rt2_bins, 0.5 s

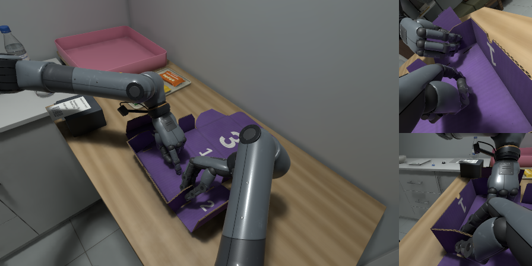R 469 -89 54, -62 6 -78, 10 99 0, 0, tips 18 36 123, 24 50 124, 6 51 125, -13 51 122. L 529 56 12, 0 1 -100, 4 100 1, 0, tips 35 -77 94, 30 -111 120, 6 -40 65, -13 -37 59. Base. Camera 258 -290 551, 54 46 -70, 70 -71 8

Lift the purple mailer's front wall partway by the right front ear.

0 130 128 122 129 128 129 255 128 127 129 128 128 128 128 128 128 128 128 128 128 128 128 128 128 128 255 128 128 128 128 129 128 128 128 128 128 128 128 128 128 128
